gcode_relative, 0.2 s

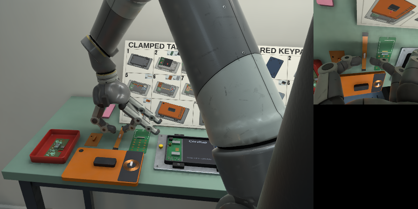R 599 72 27, -7 -13 -99, -45 -88 15, 20, tips 0 -23 158, 30 125 157, 0 20 160, -30 123 159. Base. Camera -76 219 476, 82 -33 -46, -37 -93 2

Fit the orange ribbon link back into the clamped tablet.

G91 G1 X1.5 Y-0.1 Z-11.6 A-0.4 B-0.3 C0.0 S15.9
M100 (thumb) 0.0 0.0 -0.1
M100 (index) 0.0 -1.2 0.1
M100 (middle) 0.0 0.8 -0.1
M100 (ring) 0.0 -0.4 0.3
